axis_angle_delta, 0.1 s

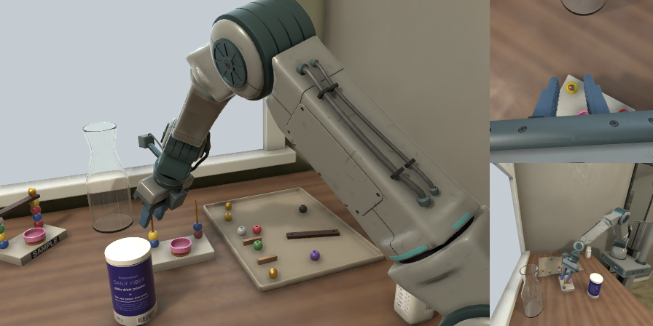R 691 253 91, 43 28 -86, 56 -83 1, 31. Base. Camera -185 346 541, 88 -30 -36, -33 -94 -2

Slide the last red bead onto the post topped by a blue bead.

position: 0.1 -1.1 4.2; rotation: -0.01 0.00 1.00 1.0
base: 0.0 0.0 0.0
